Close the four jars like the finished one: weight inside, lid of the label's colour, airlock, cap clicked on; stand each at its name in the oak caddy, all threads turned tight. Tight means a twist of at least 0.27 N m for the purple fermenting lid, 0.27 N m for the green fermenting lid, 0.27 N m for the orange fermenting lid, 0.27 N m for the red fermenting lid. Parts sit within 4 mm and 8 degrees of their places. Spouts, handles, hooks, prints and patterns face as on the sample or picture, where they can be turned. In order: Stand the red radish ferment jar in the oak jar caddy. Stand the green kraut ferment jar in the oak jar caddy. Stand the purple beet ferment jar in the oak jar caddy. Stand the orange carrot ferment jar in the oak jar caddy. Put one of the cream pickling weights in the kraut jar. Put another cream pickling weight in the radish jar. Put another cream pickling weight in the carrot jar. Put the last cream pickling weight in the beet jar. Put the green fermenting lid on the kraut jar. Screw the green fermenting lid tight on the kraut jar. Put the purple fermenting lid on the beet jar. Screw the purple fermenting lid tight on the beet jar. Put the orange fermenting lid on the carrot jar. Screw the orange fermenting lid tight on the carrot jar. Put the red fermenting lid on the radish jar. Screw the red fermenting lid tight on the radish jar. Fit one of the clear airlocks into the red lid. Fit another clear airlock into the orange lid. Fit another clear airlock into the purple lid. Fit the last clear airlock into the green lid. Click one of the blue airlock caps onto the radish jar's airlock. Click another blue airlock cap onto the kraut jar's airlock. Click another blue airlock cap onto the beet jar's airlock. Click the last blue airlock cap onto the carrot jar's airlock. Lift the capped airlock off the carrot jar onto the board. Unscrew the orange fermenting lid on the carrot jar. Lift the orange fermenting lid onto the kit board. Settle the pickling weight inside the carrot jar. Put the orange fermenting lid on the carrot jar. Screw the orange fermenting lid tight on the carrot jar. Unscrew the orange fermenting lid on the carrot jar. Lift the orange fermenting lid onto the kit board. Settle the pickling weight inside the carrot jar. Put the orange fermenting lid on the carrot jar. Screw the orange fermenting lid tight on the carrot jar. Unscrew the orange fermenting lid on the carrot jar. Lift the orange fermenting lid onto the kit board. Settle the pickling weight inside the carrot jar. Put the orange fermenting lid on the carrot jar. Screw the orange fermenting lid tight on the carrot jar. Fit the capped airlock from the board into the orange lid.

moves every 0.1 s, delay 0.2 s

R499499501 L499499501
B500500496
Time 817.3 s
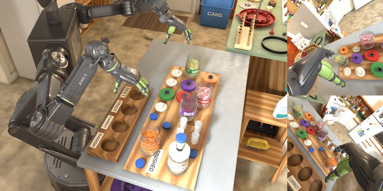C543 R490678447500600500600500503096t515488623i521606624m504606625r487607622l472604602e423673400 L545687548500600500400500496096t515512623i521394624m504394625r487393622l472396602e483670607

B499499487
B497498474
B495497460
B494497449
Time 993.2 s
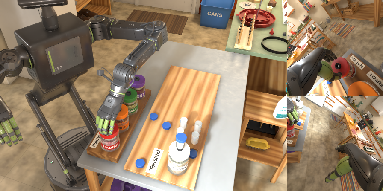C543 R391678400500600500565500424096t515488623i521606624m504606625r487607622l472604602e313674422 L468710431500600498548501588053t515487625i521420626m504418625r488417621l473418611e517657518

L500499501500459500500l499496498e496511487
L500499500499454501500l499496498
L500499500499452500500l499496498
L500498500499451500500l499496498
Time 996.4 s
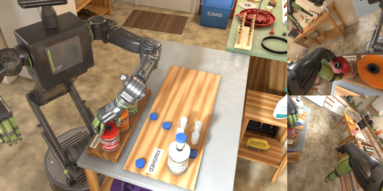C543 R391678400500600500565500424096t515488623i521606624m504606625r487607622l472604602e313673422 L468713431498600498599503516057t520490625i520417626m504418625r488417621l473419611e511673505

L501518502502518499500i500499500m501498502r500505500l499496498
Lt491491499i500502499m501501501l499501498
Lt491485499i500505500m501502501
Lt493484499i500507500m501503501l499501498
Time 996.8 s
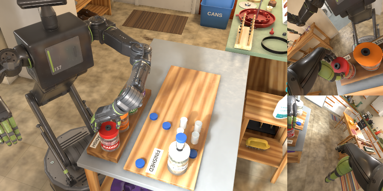C543 R391678400500600500565500424096t515488623i521606624m504606625r487607622l472604602e313674422 L468713431498600500597502477057t525490624i520417626m503419624r488419621l473418611e500671494

L501514501501498500500t493486499i500505500m501502501r499500500l500499499
L501510501501493500500t492493500i501501500m501499502r499496500l500497500
L501505501500492500500t491500500i501497500m501496502r500493500l500493500
L500498501500495500500t493503500i500495500m500496501r500492500l501495500
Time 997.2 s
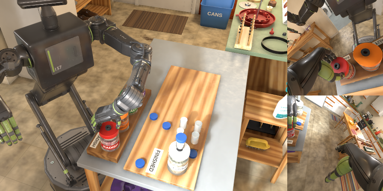C543 R391678400500600500565500424096t515488623i521606624m504606625r487607622l472604602e313674422 L468713431498600500598502481057t523490624i521418626m503418624r487421621l472419609e501671494

L499492501t493504500i500495500m500495501r500495500
L499485501499499499500i500498500l500498500
L499480502t499501500m500499500
L500479503499500499500t501500500
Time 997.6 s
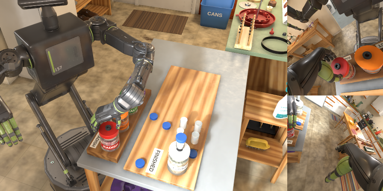C543 R391679400500600500565500424096t515488623i521606624m504606625r487607622l472604602e313674422 L468711431498600501599502487064t515493624i521414626m504414625r487413621l473413609e503671496

L500484502e497488497
hold
hold
hold
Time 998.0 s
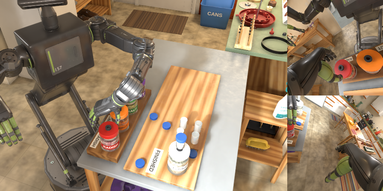C543 R391678400500600500565500424096t515488623i521606624m504606625r487607622l472604602e313674422 L467704431500600500599500488065t515493624i521413626m504413625r487413621l472411609e503666497

hold
Li500499500
Lt500505501i501494501m500497501r500508499l501502500
Lt500512501i501489501m501490501r501528489l503521500
Lt500516499i502488500m502484500r502543466l506541487
Lt500513497i502488497m502485499r502536452l506545462
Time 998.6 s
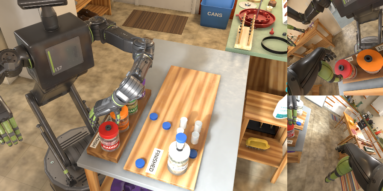C543 R391679400500600500565500424096t515488623i521606624m504606625r487607622l472604602e313674422 L467704431500600500599500487068t515494625i521411626m504413625r487415621l472412609e503666497

Lt500507498m501490499l503525453
Lr501503483l501507469
Lr501500496l500498489
Lr500500498l501500498
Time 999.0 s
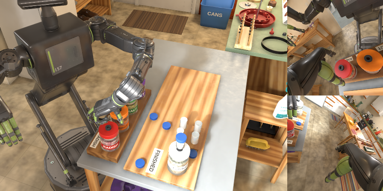C543 R391679400500600500565500424096t515488623i521606624m504606625r487607622l472604602e313674422 L467704431500600500599500488096t515512623i524398626m506394625r490461572l479462567e503666497

L500498502t500496501i500499500m500503500r500499495l500500497
L501491502t500484501i500509500m500512500l500500497
L503481502500499500500m500512500
L508481502500495500500t500488500i500509499m500512500
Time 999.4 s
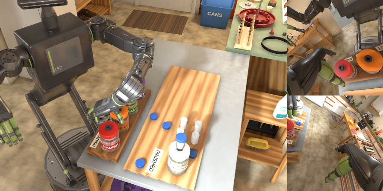C543 R391679400500600500565500424096t515488623i521606624m504606625r487607622l472604602e313674422 L467704431500600500599500488096t515509624i524399626m506396625r490460568l479461561e503665497

L515488502500491500500t500488500i500509499m500512500
L524495502500486500500t500493500i500510500m500512500
L531500501500481500500t500494500i500510500m500511500
L536504502500477500500t500496500i500505500m500505500
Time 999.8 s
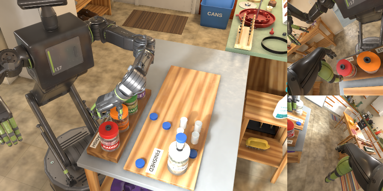C543 R391679400500600500565500424096t515488623i521606624m504606625r487607622l472604602e313674422 L471698431500600500600500495068t515493624i523411625m506410625r490460566l479461560e504663498

L539505502500476500500t500498500i500501500m500501500e518500523
L541505502499475500500t501485498i500506499m500506498r500500498l500500498
L541504501499475500500t500499500i500501500m500501500r500501500l500500499
L541505502500475500500r500500501l500500501
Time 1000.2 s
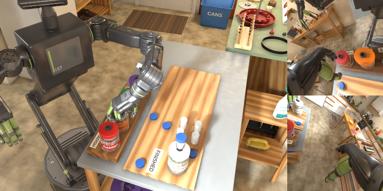C543 R391679400500600500565500424096t515488623i521606624m504606625r487607622l472604602e313674422 L486699432500600500596500526052t515487624i523420625m506420625r490460566l479461560e512664507

L541505502500474499500r500500501l500500501
L541505502500475499500t500502500
L542505501500475500500e507498518
Re499498501 L542505501499475500500
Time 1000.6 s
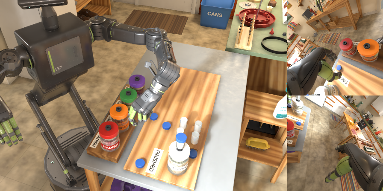C543 R391679400500600500565500424096t515488623i521606624m504606625r487607622l472604602e313674422 L504702432500600500580500561049t515485624i523421625m506421625r490460566l478461560e518665517

L541504501499474500500
L541504502500474500500
L541506502500475500500
L541505501500475499500
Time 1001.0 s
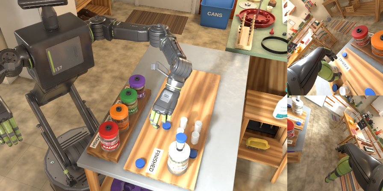C543 R391678400500600500565500424096t515488623i521606624m504606625r487607622l472604602e312673422 L522704432500600500551500586049t515485624i523421625m506421625r490460566l478461560e521664523

L541505502500475499500
L539504502499476500500
L537504502499477500500
L532510501500480499500
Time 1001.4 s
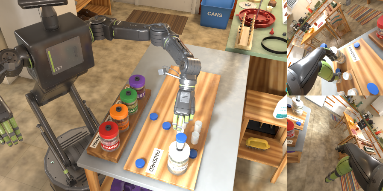C543 R391679400500600500565500424096t515488623i521606624m504606625r487607622l472604602e312673422 L540707432500600500516500599049t515485624i523421625m506421625r490460566l478461560e522664526

L525517500500485499500
L516521501500490500500
L508519501500495500500
L502513501e499504499
